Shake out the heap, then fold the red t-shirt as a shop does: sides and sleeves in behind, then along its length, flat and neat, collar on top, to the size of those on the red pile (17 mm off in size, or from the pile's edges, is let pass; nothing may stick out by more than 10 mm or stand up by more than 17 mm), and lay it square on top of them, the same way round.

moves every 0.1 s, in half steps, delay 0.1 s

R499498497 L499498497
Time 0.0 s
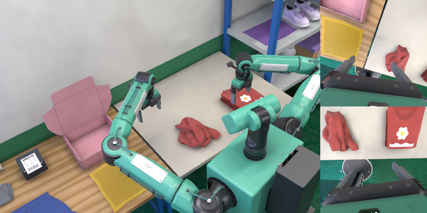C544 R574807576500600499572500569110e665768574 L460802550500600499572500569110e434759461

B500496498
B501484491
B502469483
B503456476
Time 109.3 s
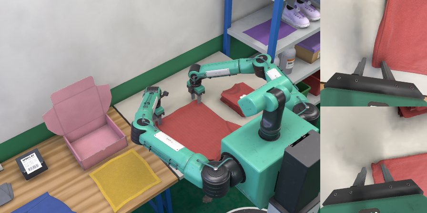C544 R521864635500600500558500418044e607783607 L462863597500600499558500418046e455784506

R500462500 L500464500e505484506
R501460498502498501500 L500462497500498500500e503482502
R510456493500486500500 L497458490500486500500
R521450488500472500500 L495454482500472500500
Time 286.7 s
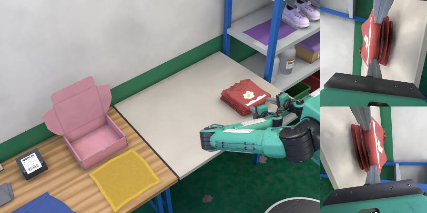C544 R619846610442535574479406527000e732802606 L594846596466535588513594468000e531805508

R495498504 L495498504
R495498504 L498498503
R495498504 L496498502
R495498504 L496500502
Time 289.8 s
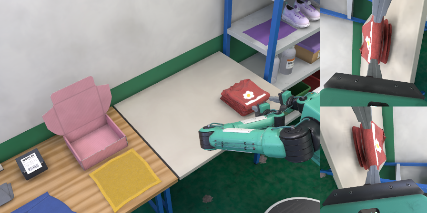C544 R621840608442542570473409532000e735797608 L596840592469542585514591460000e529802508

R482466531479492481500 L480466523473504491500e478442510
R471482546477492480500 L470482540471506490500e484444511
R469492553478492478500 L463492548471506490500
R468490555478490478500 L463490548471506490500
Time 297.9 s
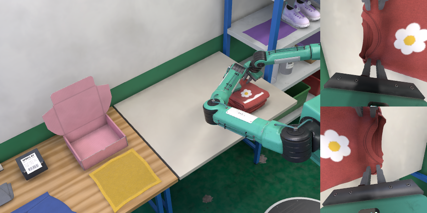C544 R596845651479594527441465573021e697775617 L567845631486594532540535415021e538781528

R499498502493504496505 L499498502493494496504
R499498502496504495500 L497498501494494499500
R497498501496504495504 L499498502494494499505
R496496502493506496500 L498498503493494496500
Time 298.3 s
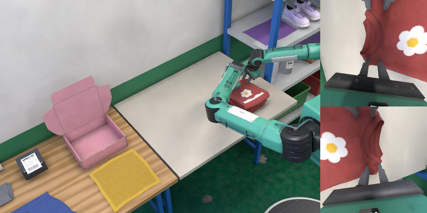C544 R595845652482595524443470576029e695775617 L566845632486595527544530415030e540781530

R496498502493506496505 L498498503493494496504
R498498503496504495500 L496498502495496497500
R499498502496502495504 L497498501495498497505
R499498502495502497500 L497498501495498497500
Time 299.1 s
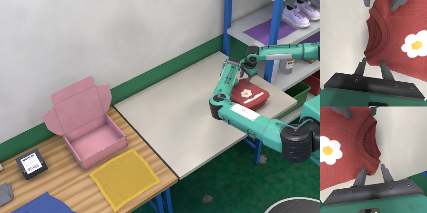C544 R594845654489598517446479582047e688775615 L565845634490598518550521416048e545781534

R497500501497502498504 L499498502495496497504
R498498503498502496500 L499498502497496498500
R499498502496502495500 L499498502497498498500
hold
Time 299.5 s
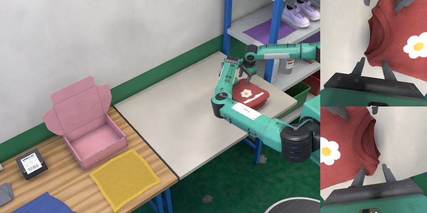C544 R594845655491599514446484583051e685775614 L564845635491599514552516416052e547780536

hold
L499498497
hold
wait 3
R501486498502504501500
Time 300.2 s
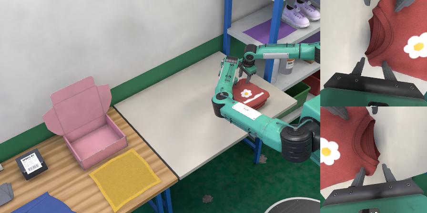C544 R593846655492599513447485583051e684775614 L564845635492599513553516416052e548780537

R504474498502506501496e499486502
R505470496502506501500e501484503
R504472493502508501488e503484502
R509484489503510502500
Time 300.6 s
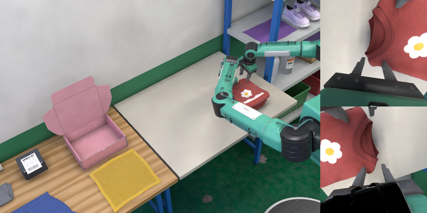C544 R594841655492599515450483585038e685772615 L564845635492599513553516416052e548780537

R514492485503510502490
R517500482503510502500
R516500481503512502489
R516502481503512502500
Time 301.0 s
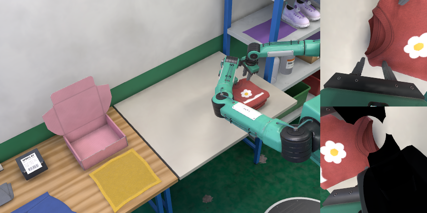C544 R597840652492598518458480588018e689770616 L564845635492599513553516416052e548780537

R516500481503512502492
R517500482505512503500
R516500484503510502500
R510506487502506501500
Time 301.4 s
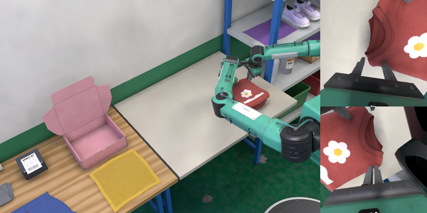C544 R601840648492597522467476591006e695771617 L564845635492599513553516416052e548780537

R506510490501502498494
R505510491
R504508493500500500500
R502510497
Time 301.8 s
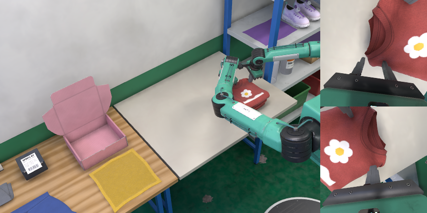C544 R602842647493597523468476592000e696771617 L564845635492599513553516416052e548780537

R501510498
R499510497
R499510497
R501510498
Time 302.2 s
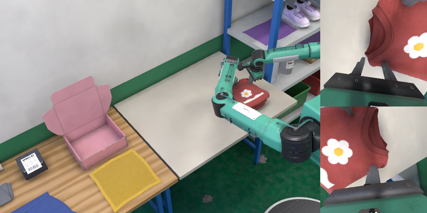C544 R602845647492597523468476592000e696773617 L564845635492599513553516416052e548780537

R501510498500500500510
R500506500497500498509
R498500503494500499514
R497498505492500498500
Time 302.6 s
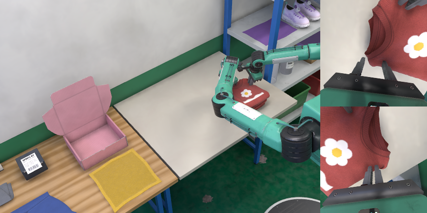C544 R602847647493598521468478592008e695774617 L564845635492599513553516416052e548780537

R498498503490500497506
R498498503492500498500
R498498503495498497505
R498498503495498497500
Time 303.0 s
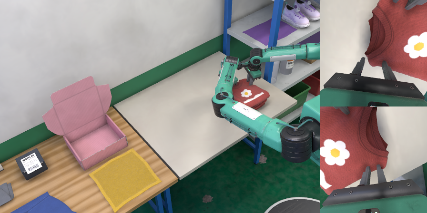C544 R601847648495599515467484593024e693775616 L564845635492599513553516416052e548780537

R498498503494500499506
R497500505494500499500
R498500503495498497505
R498498503495498497500
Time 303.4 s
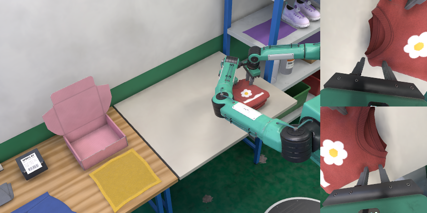C544 R600847650497599509466490593034e690775615 L564845635492599513553516416052e548780537

R498498503495498497507
R498498503
R498498503498498499506
R499498506
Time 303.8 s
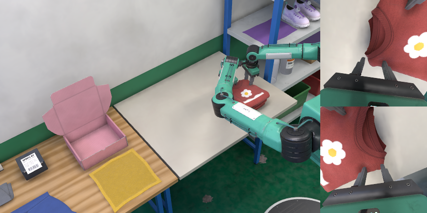C544 R600847651498600506465493593047e687775615 L564845635492599513553516416052e548780537

R497498505500496500506
R498498503
R498498503498498499507
R498498503498498499500
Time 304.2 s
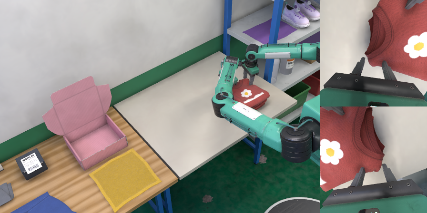C544 R599847652498600506463494593060e686775615 L564845635492599513553516416052e548780537

R498498503500498500506
R497498505500496500500
R498498503
R497498501
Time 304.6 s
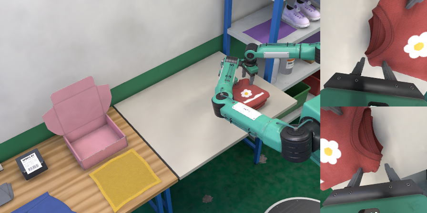C544 R599847654498600505461495592066e684775614 L564845635492599513553516416052e548780537

hold
R501498498
hold
hold
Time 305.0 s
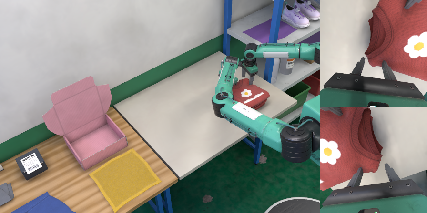C544 R599847654498600505461495592066e684775614 L564845635492599513553516416052e548780537

R499486497 L501488498
R500476496502498501500e499482502 L499478497
R500470496e499482502 L499474497
R502470497502498501497 L502474497
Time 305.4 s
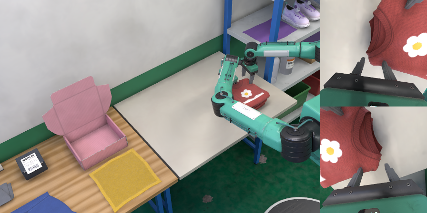C544 R598844654498600506460494591066e684773614 L564843635492599513553516416052e547779537

R500472496 L502474497
R501472494503496502483 L504474493502500501487
R509472473512490507500 L518474473507502504500e472490481
R519472448520484509483 L535476449514506508479e450492463
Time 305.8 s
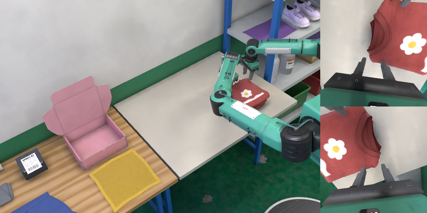C544 R599838653496600508458491590046e686771615 L565838634491599514552517417039e546777536

R527470435523480511500 L543474435517508510500e445496456
R527474435522480513490 L546476434517506510492e456500460
R527488437518484513500 L543490439514504508500e469502470
R527502442513488510490 L540502444510504506492
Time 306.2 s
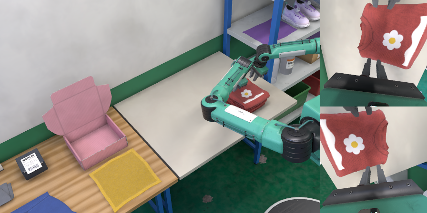C544 R604833640485596523447472580020e702767618 L574833621485595527547531417017e534775527

R530508441509488508500 L539508446509504505500
R530506441509488508490e538506499 L540508444509504505492
R528504440511490509500e538500499 L538506443509502505500
R527504442510490506500e532508498 L536504447508502502500
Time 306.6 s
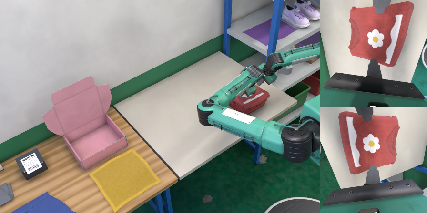C544 R610834627476592530443462573000e714768619 L582834609481592535543539419000e530777522

R517504463505494503500e517506498 L524502468504502500500
L507500488
R500500500500500500500
L498500499
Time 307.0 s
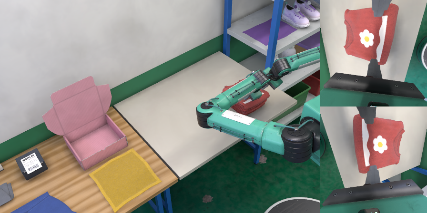C544 R613835621473591532441458569000e718768618 L586835604481591538542542420000e528778520

hold
hold
R502510497 L501510498
R504522498 L501522498
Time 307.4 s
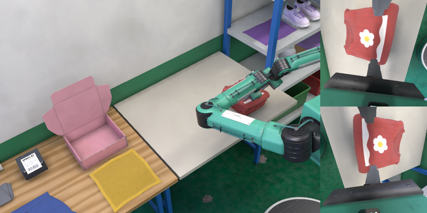C544 R613835621473591532441458569000e718768618 L586835604481591538542542419000e528778520

R503528499 L502528497
R504526500 L502526497
R504520498 L499520497
R501514498 L498514499
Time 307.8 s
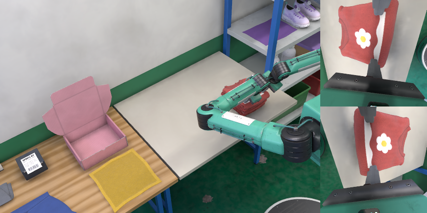C544 R614842622473591532441458569000e719772618 L586841604481591538542542419000e529782519

R498510499 L498510499
R498510499 L500510500
R498510499 L500510500
R500510500 L498510499
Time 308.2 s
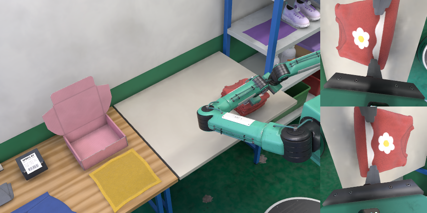C544 R614844622473591532441458569000e718773618 L586844604481591537542542419000e529783519

R500510500 L498510499
R500508500 L498510499
R498504499
hold
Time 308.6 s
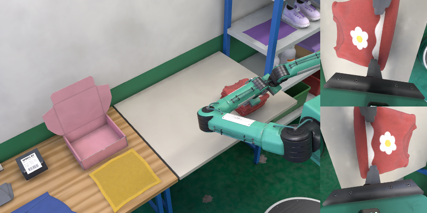C544 R614846622473591532441458569000e718775618 L586846604481591538542542419000e530784519

hold
R501498498
R501492498 L500494500
R501486498 L500486500
R501482498 L501482498
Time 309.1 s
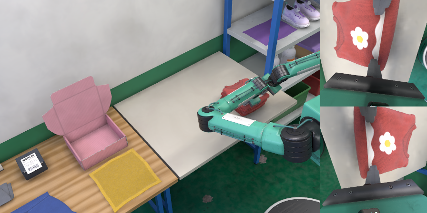C544 R614846622473591532441458569000e718774618 L586845604481591537542542419000e530784519

R501482498 L499482497
R499482497 L499480497
R499480497 L502480497502500501500
R505476491504500505500 L505476491507500504500
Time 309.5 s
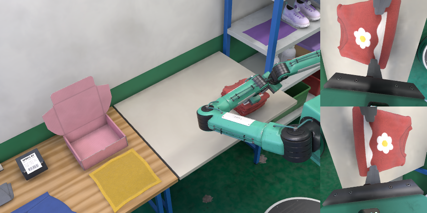C544 R614842622473591532441458569000e719773618 L586842604481591538542542419000e529782519

R509472484511500509500 L509472484512500507500e496486500
R511470481513500510500 L513470482514500508500
R510470483513500510500 L512472484514500508500
R506482490508500507500 L506482490
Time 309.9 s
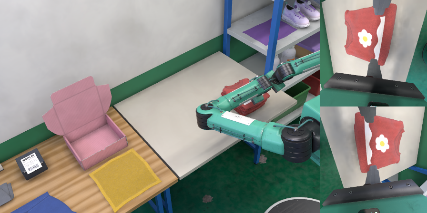C544 R616836619467586540445448565000e723772617 L588836601476585546539552424000e528779519

R502494497
hold
hold
R512494488508498507512 L498496480510508503512
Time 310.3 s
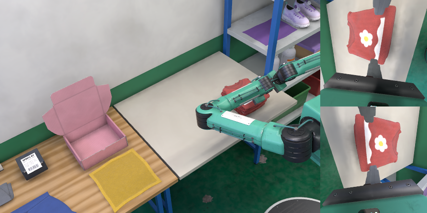C544 R616835619466585540445447565000e724772617 L588835601476585547539553425000e528779519

R524490479515496514523 L496490463521516508523
R529488475519496516500e542508492 L496488456524518510500
R526488476519496516512 L496488459523518509512
R526490476519494516500 L494490459523518509500
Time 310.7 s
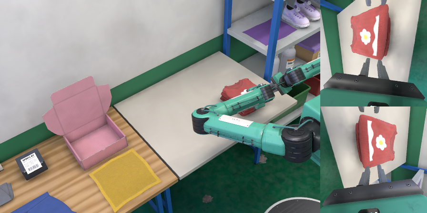C544 R621833615457576548449435557032e730773616 L588833594477576561528565429033e523780512

R528492477519494516509 L494490459523518509509
R527494478518496517500 L494496459524518507500
R526498480518498517508 L491500460523518504509
R526502480516498516500 L487502460523518504500
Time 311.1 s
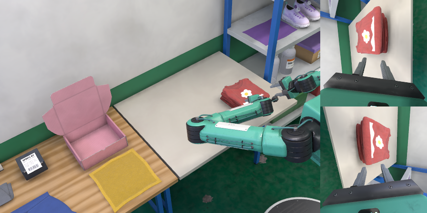C544 R626832611446563556456423546051e739777613 L586832585483563576515578439052e516782501

R527504481516498516509 L488504458521518503508
R528504479516498516500 L489502459522518501500e476510423
R527502478516498516509 L489502459524518503509e478508422
R528502479519498516500 L488502458524518503500
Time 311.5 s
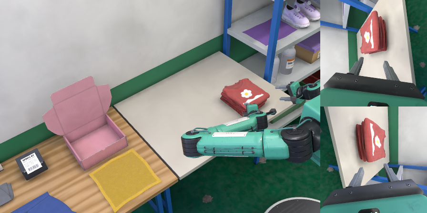C544 R632833606439549562466413535069e748783609 L583832577493549587506587451069e510784485

R526502480517498515500 L491502460521518503500
R517500487510498511500e516506489 L495500474514512504500
Re504498498
L500500500
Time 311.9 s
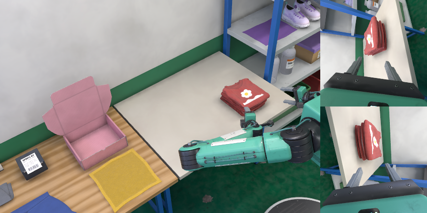C544 R637833603434537565473407526070e754787604 L582833570501537593499593463070e507786469

hold
R496496502499502497488
R481490517492504490500
R462486533482504483482
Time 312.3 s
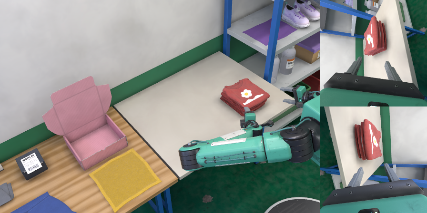C544 R636833604435539565472408527058e753787605 L582833570501537593499593463070e507786469

R451484543477506480500
R451482543477506480489e438454535
R453480540477506480500
R455482541478506478488
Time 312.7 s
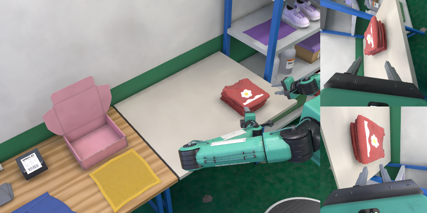C544 R625830614445558560461419543035e742780611 L582833571501537593499593463070e507786469

R458496545478504478500
R459510550477504480488
R461516551476504481500
R459516550474504480489
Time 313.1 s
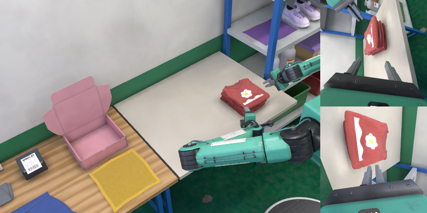C544 R616830625458575550451434557011e730772616 L582833570501537593499593463070e507786469

R459514550475502479500
R460514548479502481500e430482508
R470520540482504487500
R476528532487504490500
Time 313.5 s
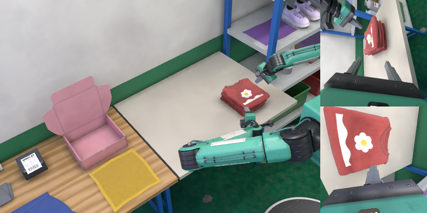C544 R607834636470588537444453568000e716768619 L582833570501537593499593463070e507786469

R480532530489502491500
R480530526491502492500
R488524516
R497518505
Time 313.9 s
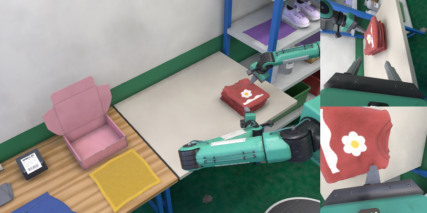C544 R602841642477593530443463573000e706770618 L582833570501537593499593463070e507786469

R503514499500500500500
R504514498
R501514498
R500514500
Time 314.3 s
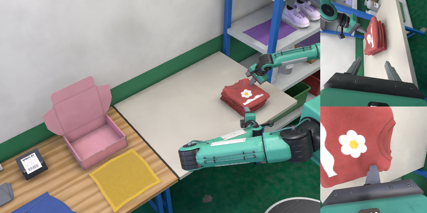C544 R602845642477593529442463573000e705773618 L582833570501537593499593463070e507786469

R499508502
R497502505
R496498507
R496498507
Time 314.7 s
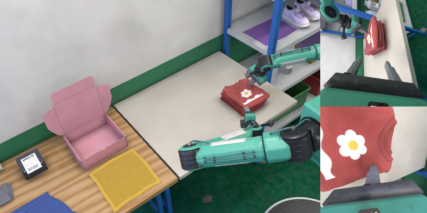C544 R601846643477593529442463573000e704773618 L582833570501537593499593463070e507786469

R496498507
R494498506
R494498506
R496498507
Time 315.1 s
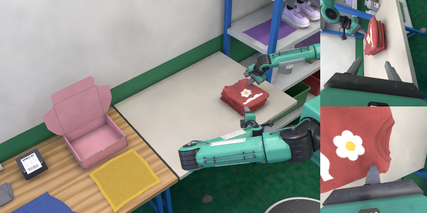C544 R600846645477593529442463573000e702773618 L582833570501537593499593463070e507786469

R496498507
R496498507
R496498507
R496498507
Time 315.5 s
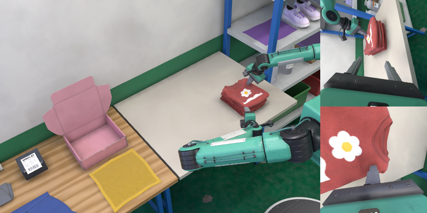C544 R599846647477593529442463573000e701774618 L582833570501537593499593463070e507786469

hold
hold
R500498500
hold
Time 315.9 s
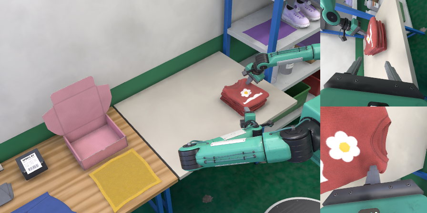C544 R598846647477593529442463573000e701774617 L582833570501537593499593463070e507786469

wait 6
R500500500
R498498503
R497498505498502499500
R497498505
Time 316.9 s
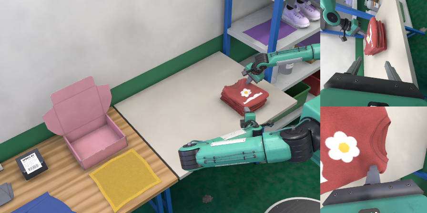C544 R598847648477593529442463573000e700774617 L582833570501537593499593463070e507786469

R498498503
R500498504498502499510e487494499
R499498506495504497508
R497498505494504494503
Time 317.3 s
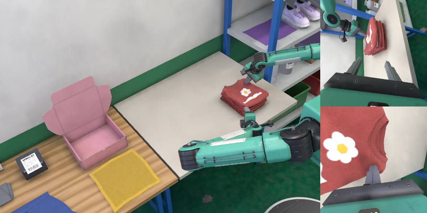C544 R597846649479593528443464574009e698773617 L582833570501537593499593463070e507786469

R498498503492504493500
R498496503491504492506
R498498503488504493500
R498498503488506493506
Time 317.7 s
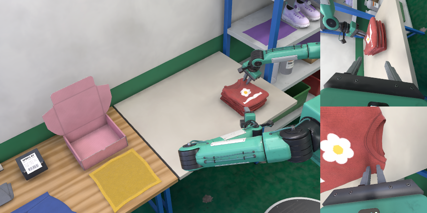C544 R596846651485596522444473578018e692773616 L582833570501537593499593463070e508786469

R500500504491506492500
R498500503491504492506
R499498506488504493500
R497498505488504493507
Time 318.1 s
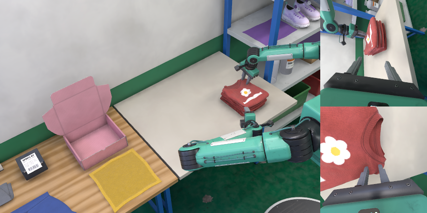C544 R595846652490598516446482582029e688773615 L582833570501537593499593463070e508786469

R498498503493504496500
R498498503497502498507
R500498504
R500498504498502499506
